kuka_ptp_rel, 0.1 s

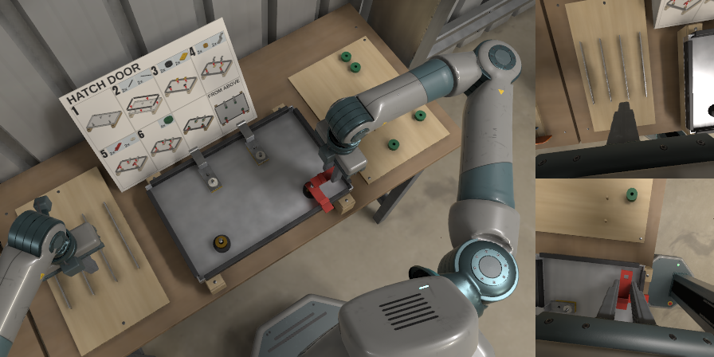R joints 90 49 -80 136 -83 97 0, 427 -209 118, 1 -1 -100, -100 4 -1, 23. L joints 97 64 -88 116 -84 96 -128, 519 370 137, 0 0 -100, 0 -100 0, 0. Torso joints 673. Base. Camera 138 155 1169, 31 -20 -93, -53 -85 0

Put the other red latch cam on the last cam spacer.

R: PTP_REL {A1 0.20, A2 -4.50, A3 -0.05, A4 -1.23, A5 0.19, A6 0.11, A7 -5.18}
R: GRIP(0.8)
L: PTP_REL {A1 -0.05, A2 0.02, A3 -0.02, A4 0.03, A5 -0.05, A6 -0.05, A7 0.00}
L: GRIP(0.1)
